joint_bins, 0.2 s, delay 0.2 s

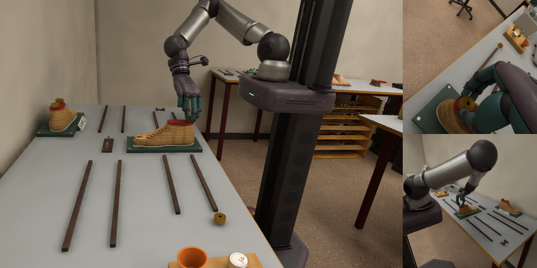R joints 56 66 71 119 144 -45 106, 368 99 105, -1 0 -100, -26 96 0, 17, tips 14 30 123, 24 61 125, 7 63 125, -10 43 56, -22 42 50. Torso joints 696. Base. Camera 561 948 378, -25 -90 -35, -97 23 10

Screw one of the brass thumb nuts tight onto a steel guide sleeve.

127 128 128 128 128 129 128 1 127 127 129 128 128 128 127 126 128 128 128 128 128 128 128 128 128 128 128
